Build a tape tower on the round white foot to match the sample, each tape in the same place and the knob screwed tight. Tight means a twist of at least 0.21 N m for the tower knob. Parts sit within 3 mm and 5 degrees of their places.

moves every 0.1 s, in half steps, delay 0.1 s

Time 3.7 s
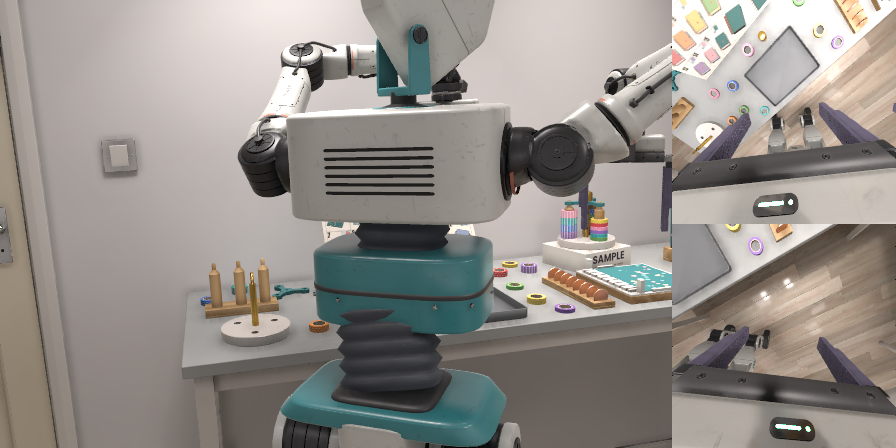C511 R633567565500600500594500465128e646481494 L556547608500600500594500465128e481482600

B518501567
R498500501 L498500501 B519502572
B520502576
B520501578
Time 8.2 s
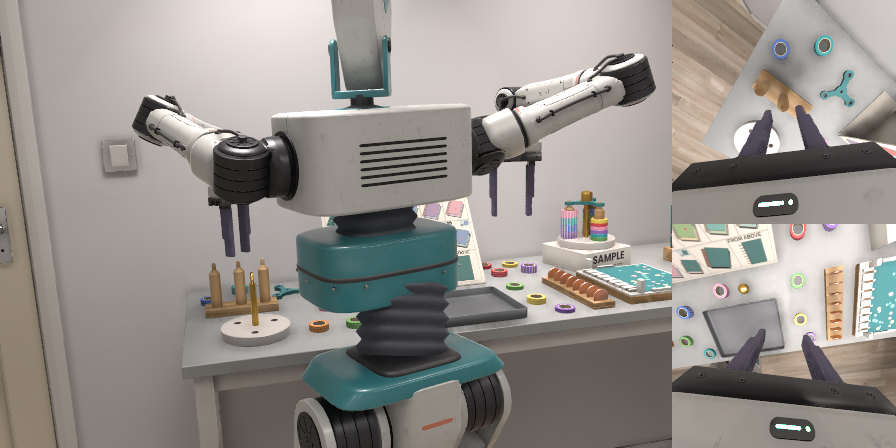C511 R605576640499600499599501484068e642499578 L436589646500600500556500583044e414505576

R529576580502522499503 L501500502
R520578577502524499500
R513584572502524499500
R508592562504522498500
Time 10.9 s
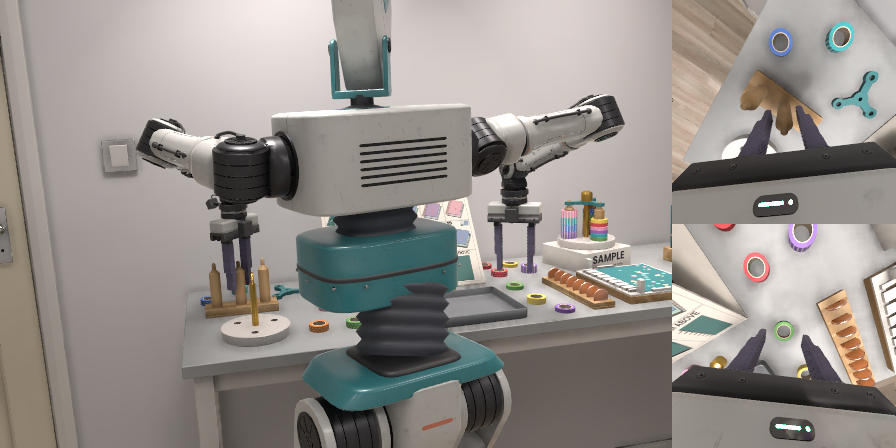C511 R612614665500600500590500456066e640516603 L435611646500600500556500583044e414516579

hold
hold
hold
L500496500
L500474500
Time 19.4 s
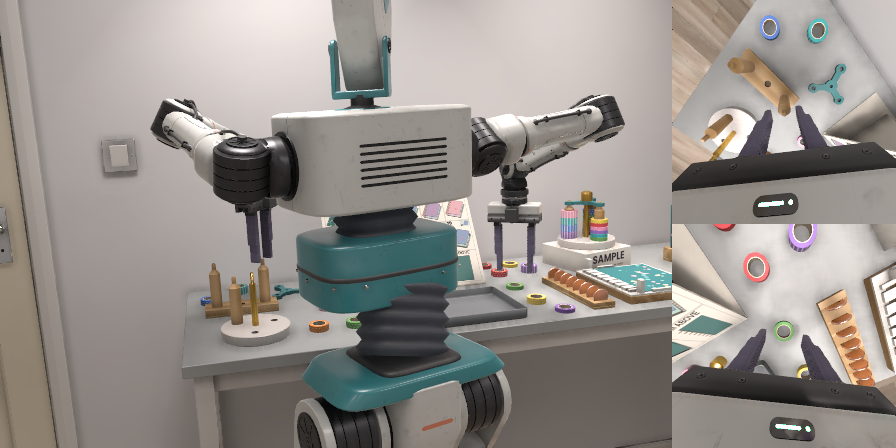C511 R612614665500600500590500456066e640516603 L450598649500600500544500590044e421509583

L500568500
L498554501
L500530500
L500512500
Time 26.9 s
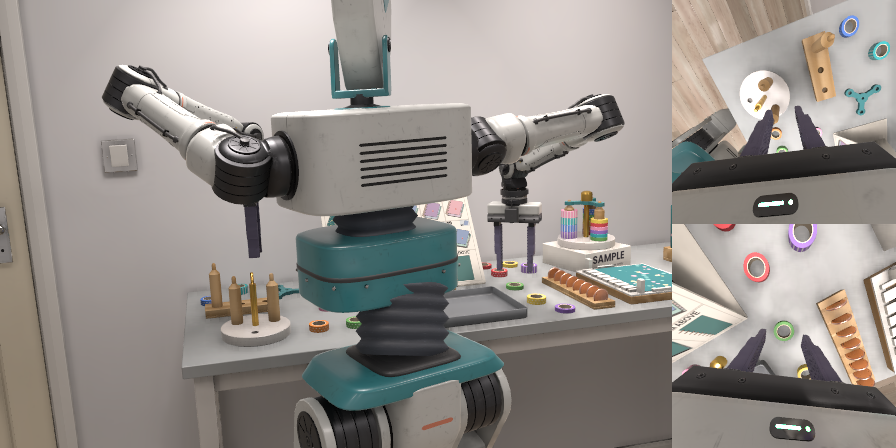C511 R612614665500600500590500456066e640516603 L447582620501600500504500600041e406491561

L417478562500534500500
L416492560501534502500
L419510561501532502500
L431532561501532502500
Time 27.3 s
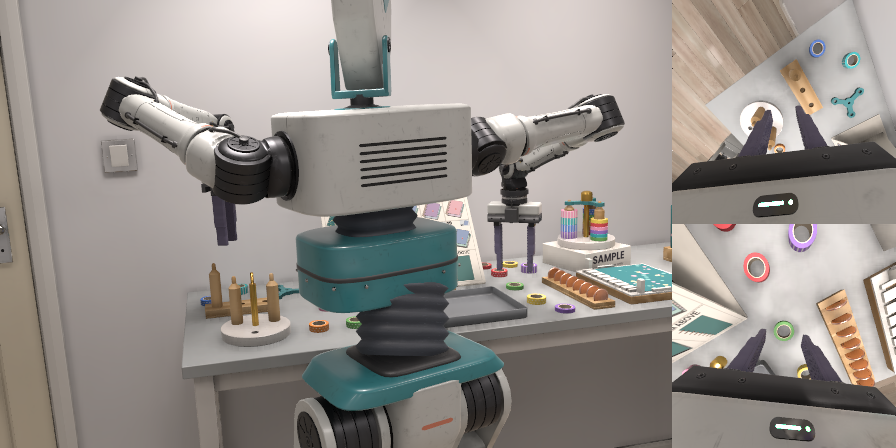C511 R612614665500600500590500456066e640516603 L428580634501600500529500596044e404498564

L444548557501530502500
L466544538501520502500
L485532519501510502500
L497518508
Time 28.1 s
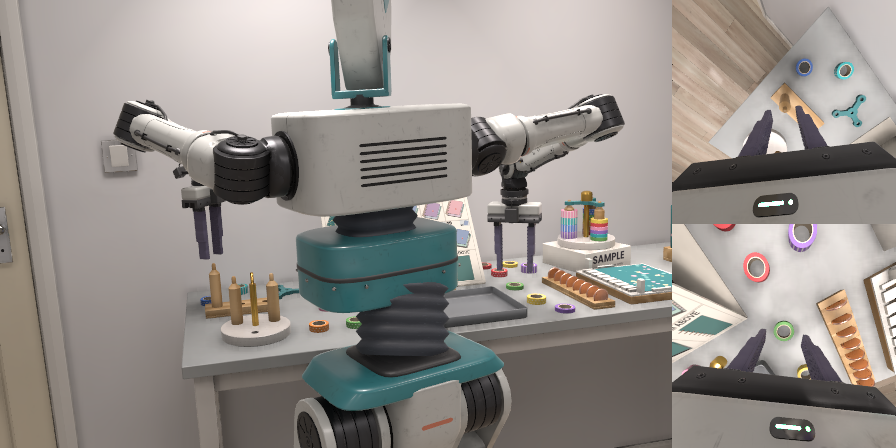C511 R612614665500600500590500456066e640516603 L420589642500600500544500590044e406507570

hold
L501522502501502502500
L504548503e504514507
L503568501
L501574502
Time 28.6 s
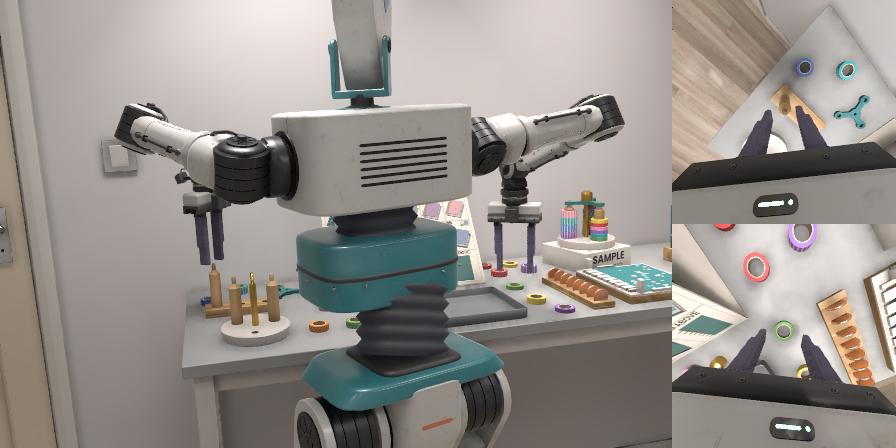C511 R612614665500600500590500456066e640516603 L420596643500600500544500590044e407510572

L500568500
L500552500
L500530500
L500514500
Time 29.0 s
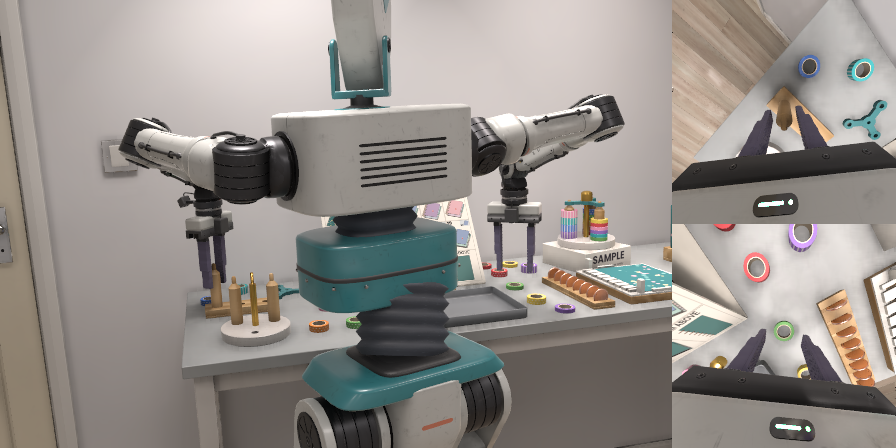C511 R612614665500600500590500456066e640516603 L420610643500600500544501590044e407517574

hold
hold
L498498501500500500470
hold
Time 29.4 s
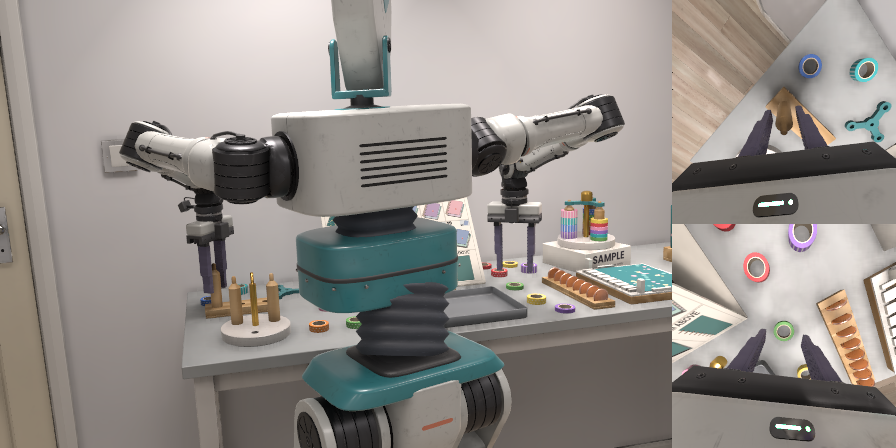C511 R612614665500600500590500456066e640516603 L420611643500600500544500590044e407517574

hold
hold
hold
hold
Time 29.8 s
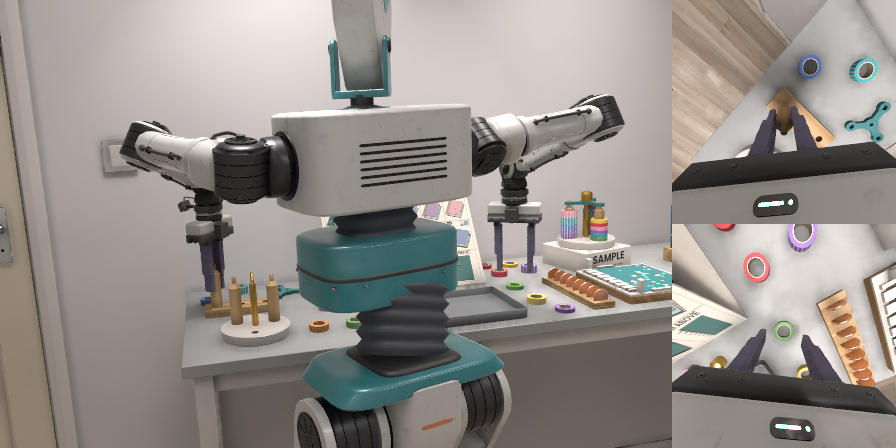C511 R612614665500600500590500456066e640516603 L420610643500600500544500590026e407517574

L500496500
L500476500
L502452499500498500500
L501436497502486499500
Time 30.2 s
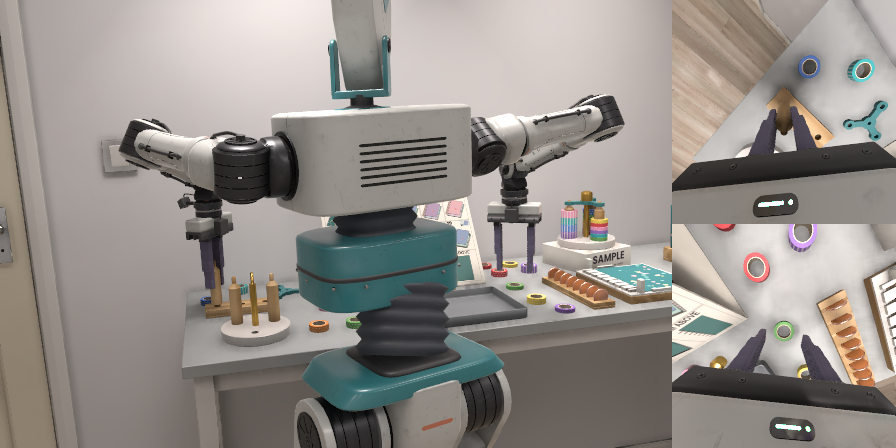C511 R612614665500600500590500456066e640516603 L420605643500600500544500590026e407514573

L502428495500476500500
L503424492499468498500e500454487
L503424485499464498500
L504428478500464500500
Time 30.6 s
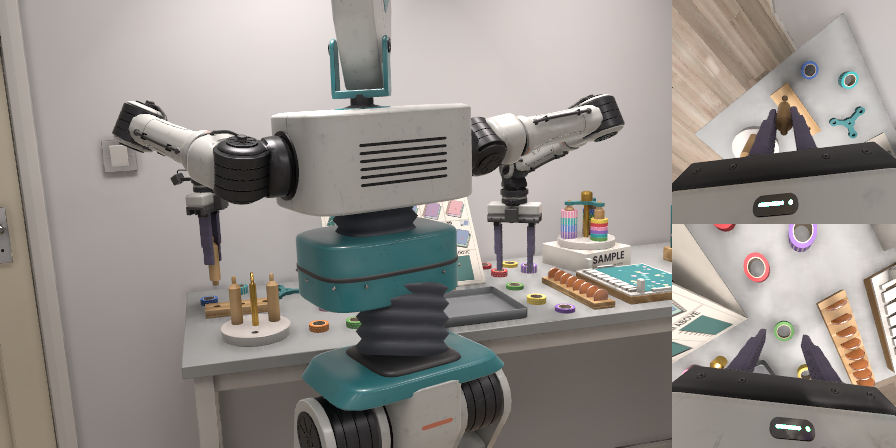C511 R612614665500600500590500456066e640516603 L421589641500600501522499597026e406504569

L507430471500466500500
L511432465497466499500
L515436460497464499500
L519442454500464500500e496454462
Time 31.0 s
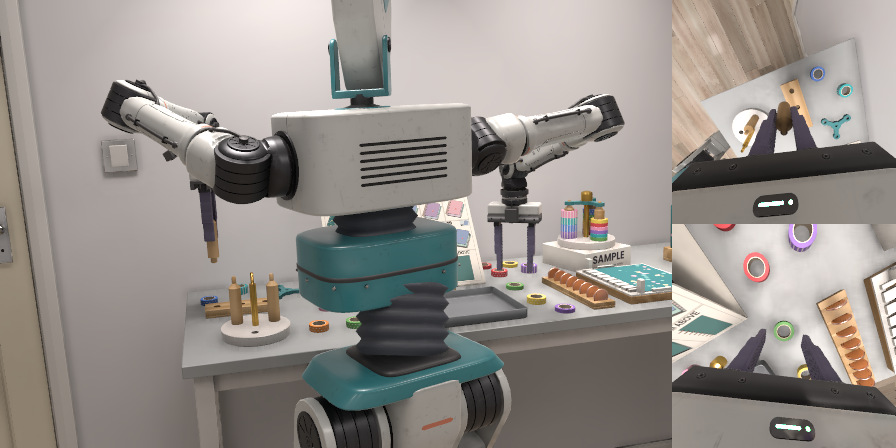C511 R612614665500600500590500456066e640516603 L423574633500600500495500600026e404495561

L521444450500464500500
L525448448499464498500
L529454448497466499500
L535460446497466499500
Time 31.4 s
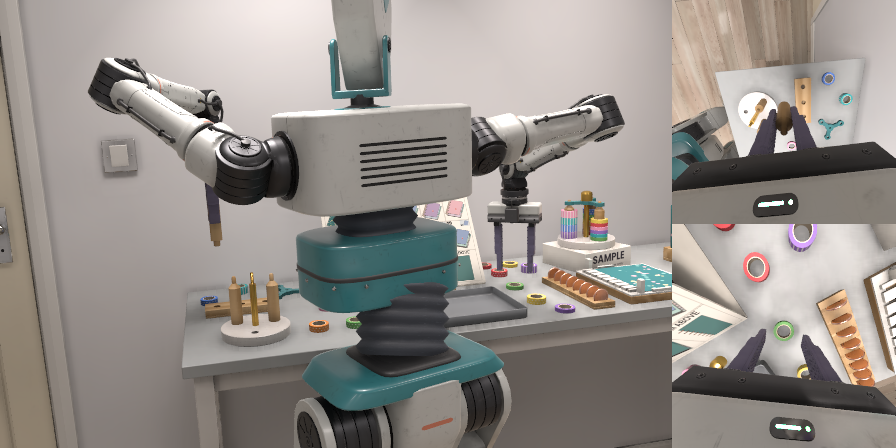C511 R612614665500600500590500456066e640516603 L429563622500600501469499595026e403486552

L537464442499464498500
L539470441500464500500e504468460
L541478440498464501500e507468462
L543488439497464499500e505474463
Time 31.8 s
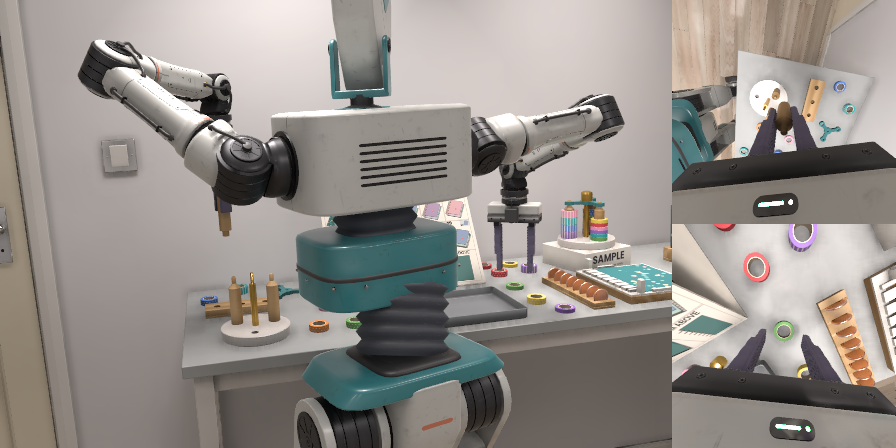C511 R612614665500600500590500456066e640516603 L436556611499600501447499585026e403481545

L542498437499464498500e504478464
L540512438499464498500e503482467
L537526442499464498500
L531542452499464498500
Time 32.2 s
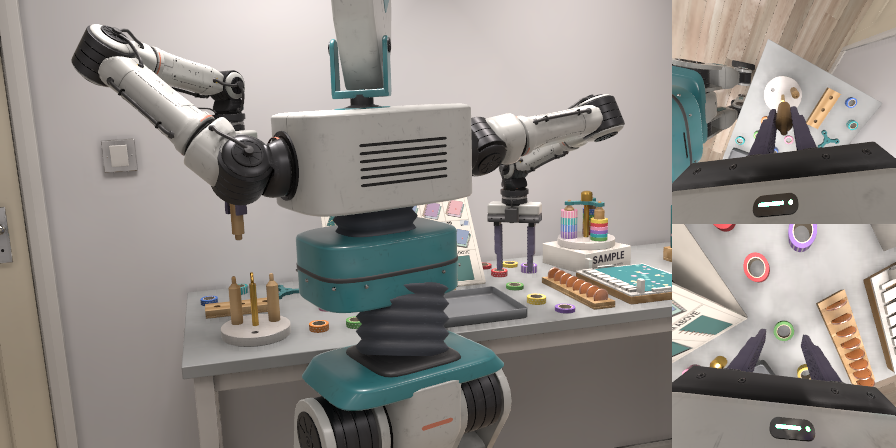C511 R612614665500600500590500456066e640516603 L445557597500600501426499567026e404476537

L524556460499466498500
L514558475500470500500
L507552487500478500500
L504538495500488500500e491518516
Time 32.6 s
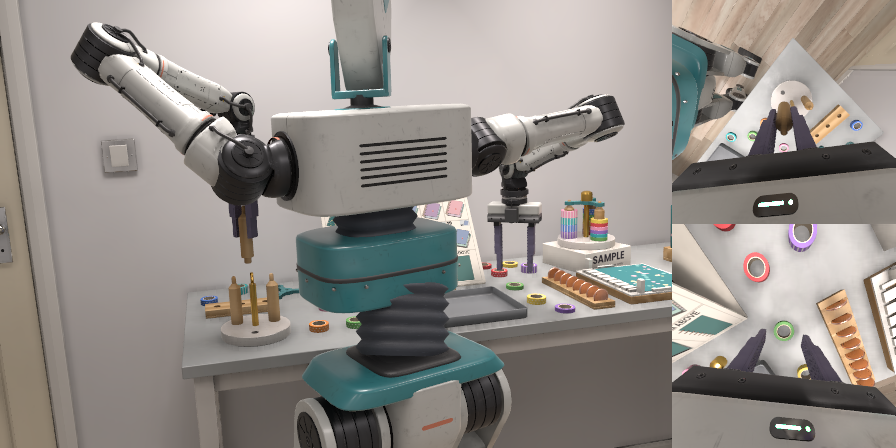C511 R612614665500600500590500456066e640516603 L450570590500600500411500546026e404475537

L502522499e487520514
L500510500e492512506
L500504500
hold
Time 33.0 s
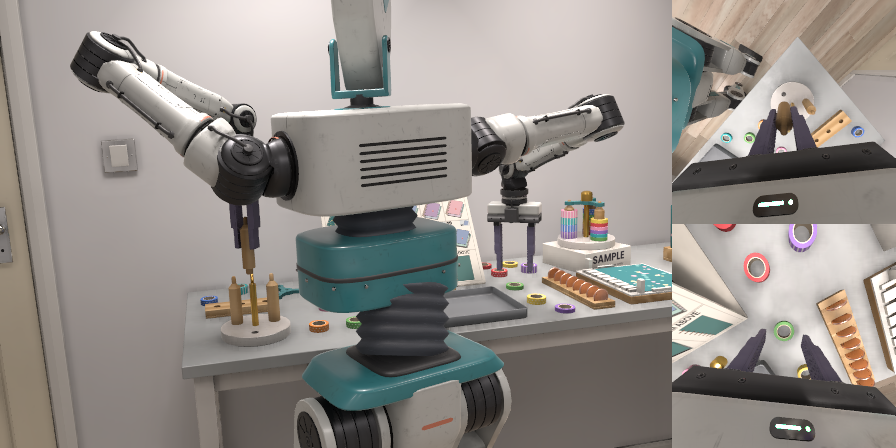C511 R612614665500600500590500456066e640516603 L450574590500600500410500544026e402478539

hold
L500526500
L501554502e491526530
L501574502e485542540
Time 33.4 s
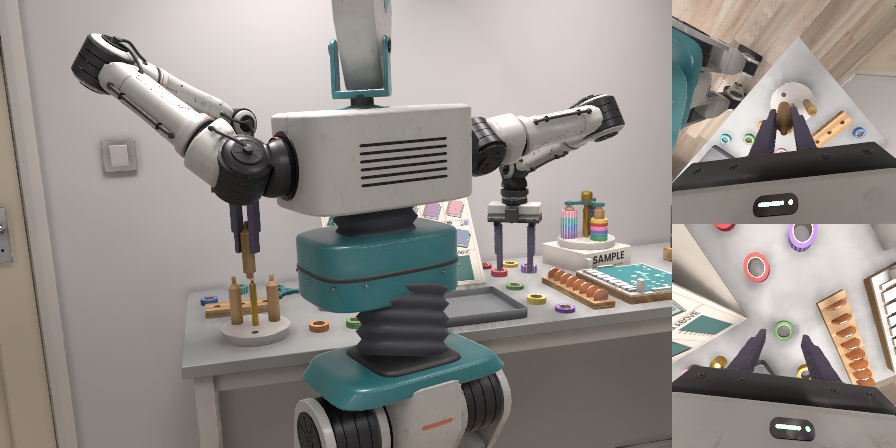C511 R612614665500600500590500456066e640516603 L450580590500600500410500544026e402481542

L500582500e480556540
L500586500e477566537
L500582500e479570534
L500564500e486556525
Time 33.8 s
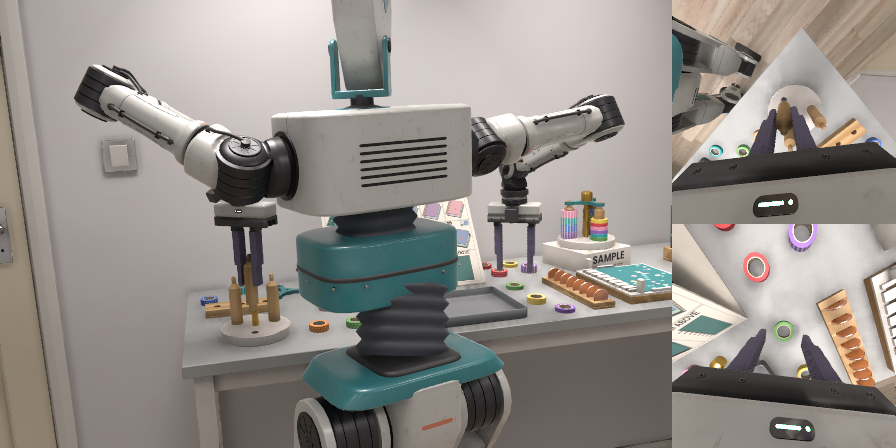C511 R612614665500600500590500456066e640516603 L450598590500600500410500544026e397495551

L500544500
L500526500
L500514500e495518503
L500506500e489522497
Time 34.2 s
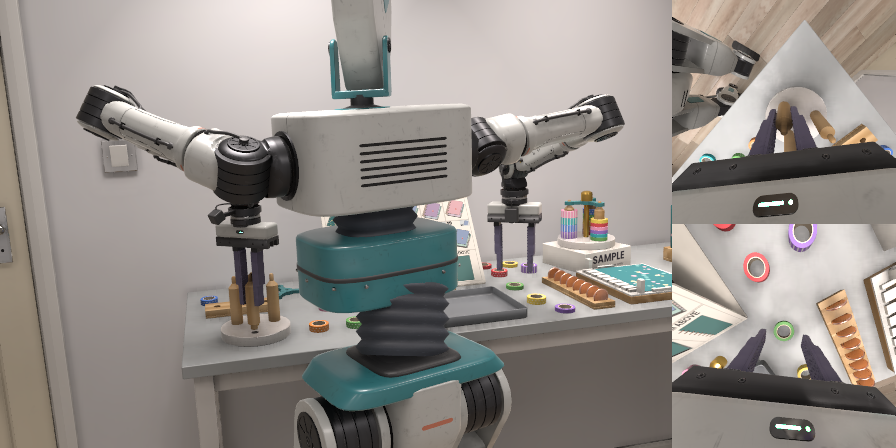C511 R612614665500600500590500456066e640516603 L450605590500600500410500544026e396501553

L500502500e492518497
hold
L500500500
hold
hold
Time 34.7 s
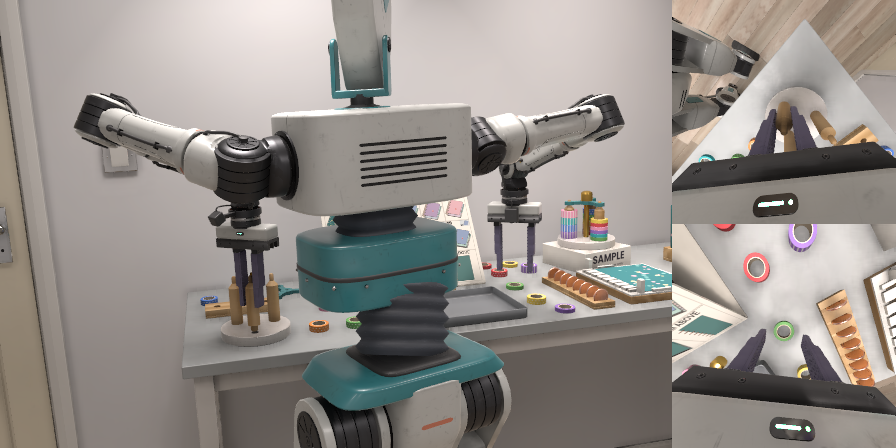C511 R612614665500600500590500456066e640516603 L450605590500600500410500544026e395503553

L500502500
L502504499
L502508499
L500510500
L500514500
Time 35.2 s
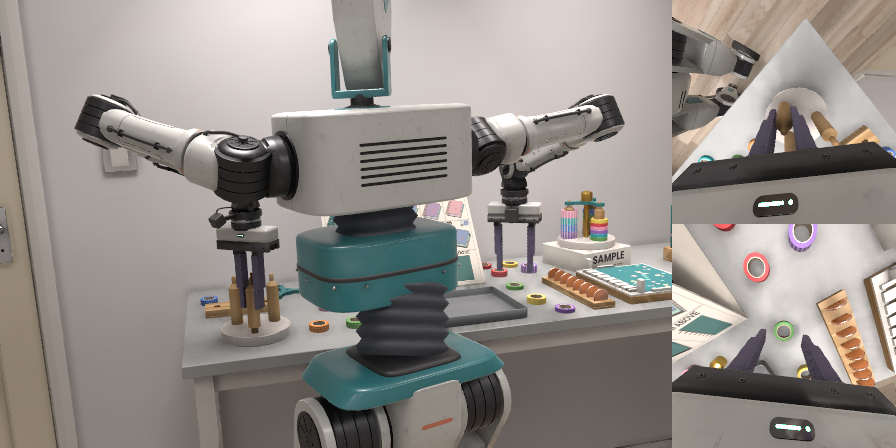C511 R612614665500600500590500456066e640516603 L450607590500600500410500544026e395504554

L500518500
L500514500
L500508500
L500504500
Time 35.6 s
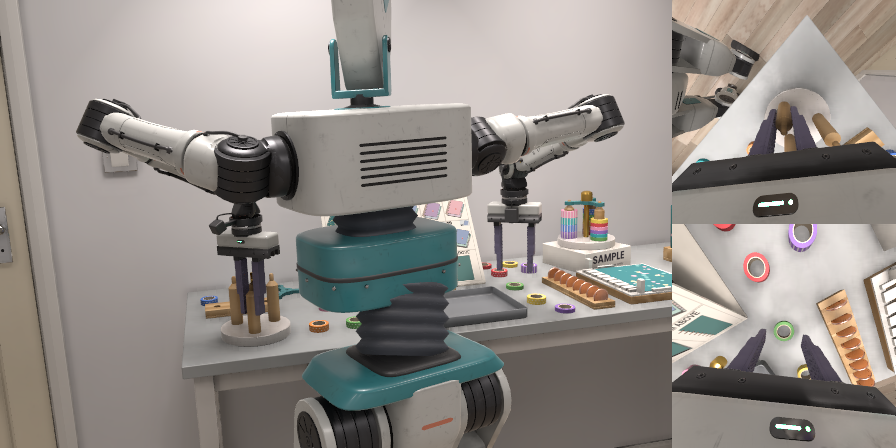C511 R612614665500600500590500456066e640516603 L450610590500600500410500544026e395506555

hold
hold
R500522500
R499544498
R499550498
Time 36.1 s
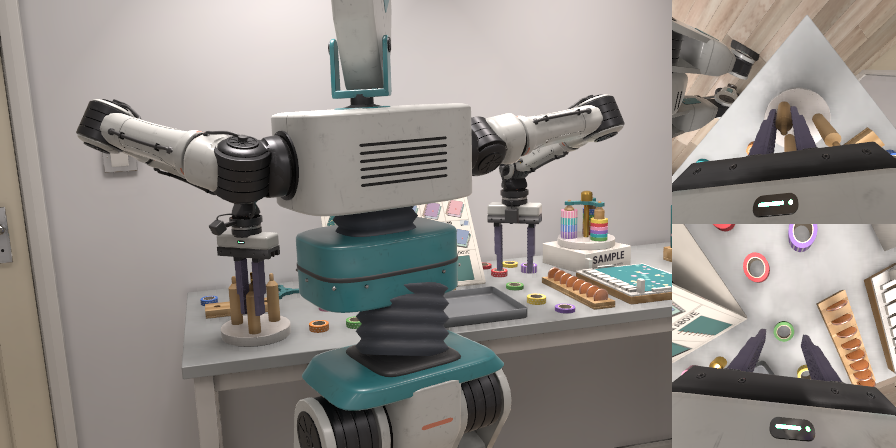C511 R611618665500600500590500456066e639518604 L450610590500600500410500544026e395506555

R500544500
R500528500
R502512499
hold
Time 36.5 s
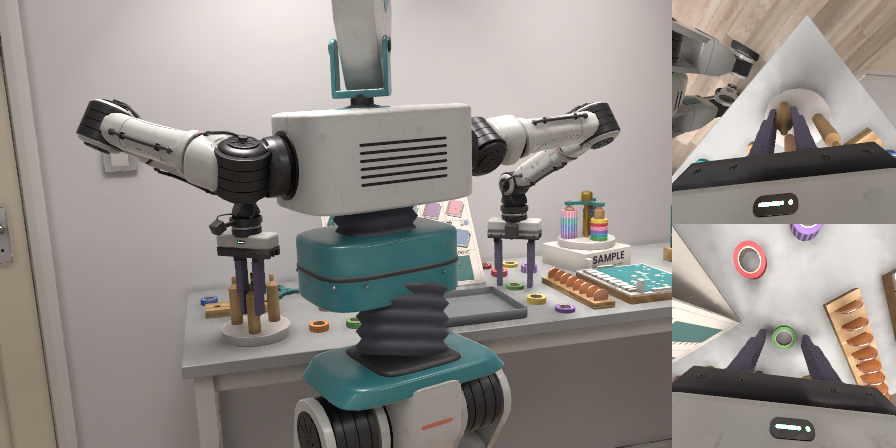C511 R611625665500600499590500456066e639520606 L450610590500600500410500544026e395506555

R500500500
R498500501501500502464 L500502500500500500515
hold
R500500500500500500500
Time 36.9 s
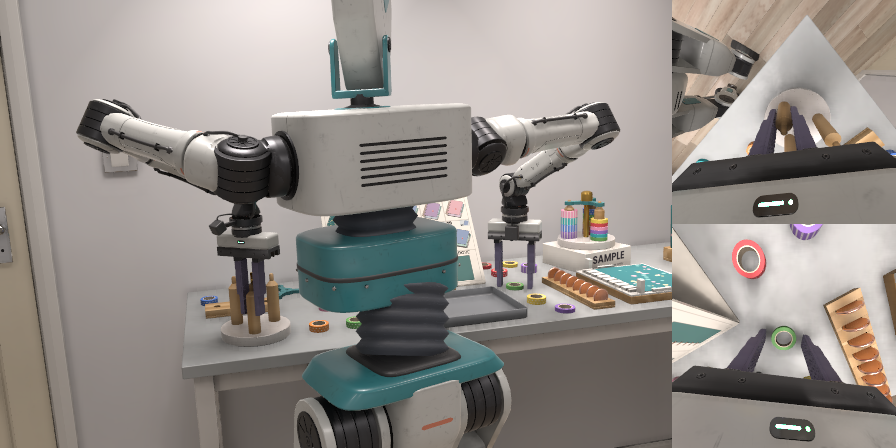C511 R612626665499600500590500456066e639520606 L450610590500600500410500544026e395506555

hold
hold
hold
hold
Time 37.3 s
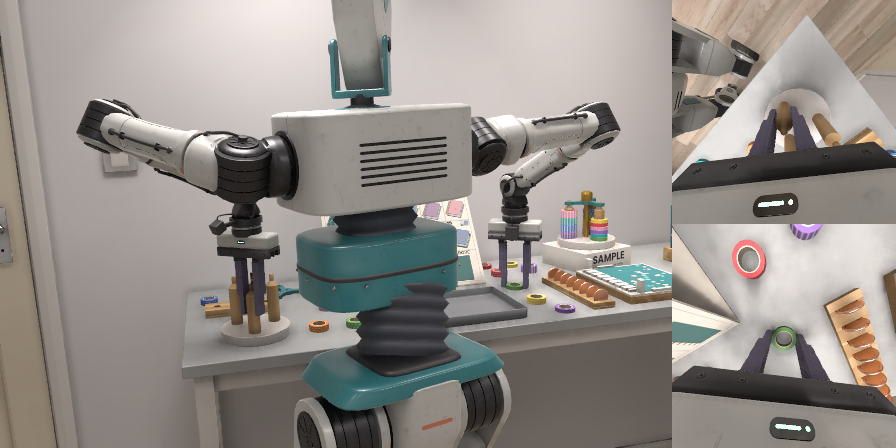C511 R612626665500600500590500456044e639520606 L450610590500600500410500544029e395506555

hold
R500496500 L500496500
R501480502 L500474500
R499458503 L500448500500498500500
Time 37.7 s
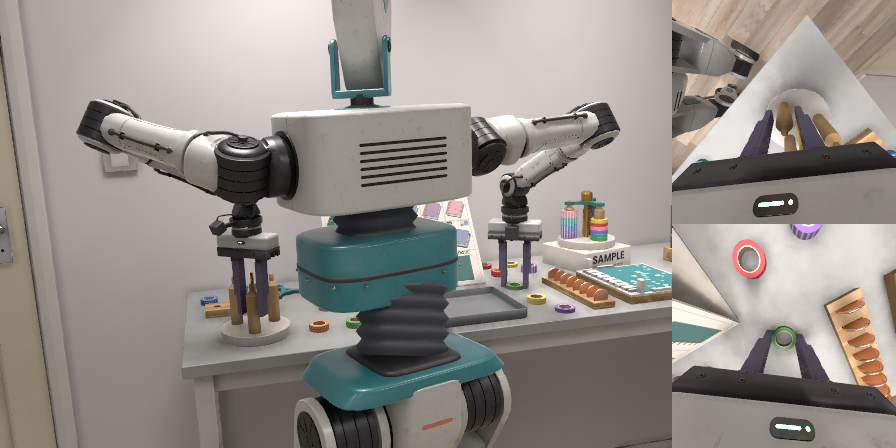C511 R612625665500600500590500456044e639519605 L450609590500600500410500544041e395505554

R495438512 L500426500498496501500
R491424518 L502416499496490502500
R491422516 L513418500494480501500e514452488
R497428506 L527428499492468502503e526452507
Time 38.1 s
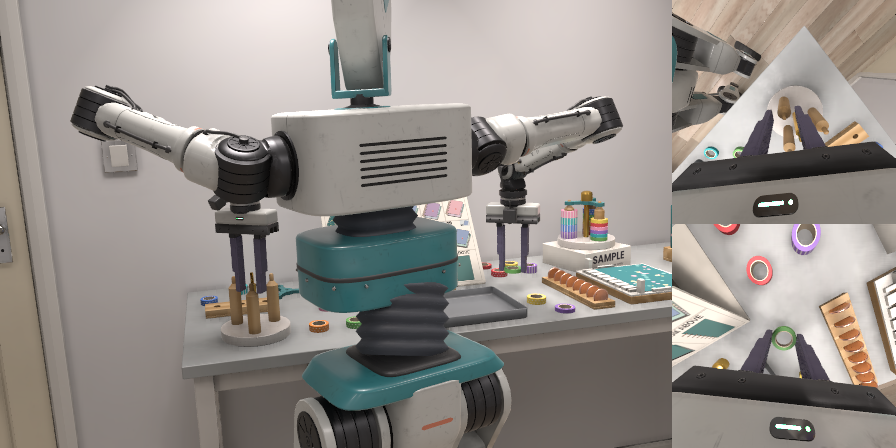C511 R610610668500600500590500456044e639516603 L451593590499600499408500539041e396496549

R507446492 L548450502490464503500e538460534
R511468478 L567474503490464503508
R509490482 L574496504492464502500
R503502494 L579510504491464500504
